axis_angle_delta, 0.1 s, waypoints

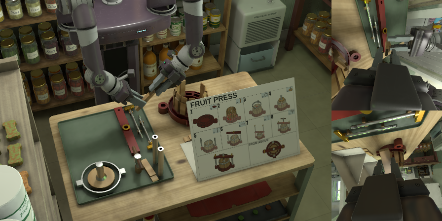R 431 -19 1012, 4 71 -70, -100 1 -5, 24. L 429 42 1052, 4 -72 -70, -24 -68 69, 24. Base. Camera 1648 -334 2173, -68 23 -69, 32 95 1

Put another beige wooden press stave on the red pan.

right position: 0.0 -0.1 0.0; rotation: -0.94 0.35 -0.07 0.8; gripper: 0.0
left position: 0.1 -1.1 -1.0; rotation: 0.86 -0.14 -0.50 0.9
base: 0.0 0.0 0.0
